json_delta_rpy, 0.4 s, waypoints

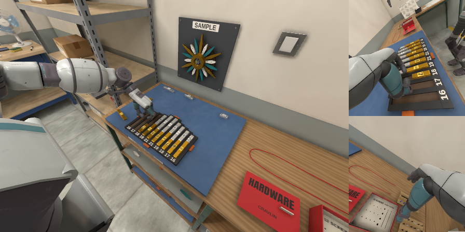R 555 -414 320, 0 0 -100, 100 0 0, 119, tips 21 -14 152, 30 130 154, 6 130 155. L 489 518 74, -4 -11 -99, -27 96 -10, 9, tips 24 -37 134, 26 -79 135, 9 -54 90. Base. Head 39 44. Camera 166 51 620, 56 45 -70, 63 -78 0

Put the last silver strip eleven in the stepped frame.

{"right": {"position": {"x": 1.1, "y": 0.2, "z": -0.5}}, "left": {"position": {"x": 139.4, "y": 51.6, "z": -0.3}, "rotation": {"roll": -0.1, "pitch": -1.5, "yaw": 26.8}, "grip": 0.08, "thumb": {"thumb_x": 0.1, "thumb_y": 0.7, "thumb_z": 0.1}, "index": {"index_x": 0.1, "index_y": 0.3, "index_z": -0.4}, "middle": {"middle_x": 0.0, "middle_y": -0.6, "middle_z": 1.4}}, "base": {"forward": 0.1, "left": 0.2, "turn_left": 0.0}}
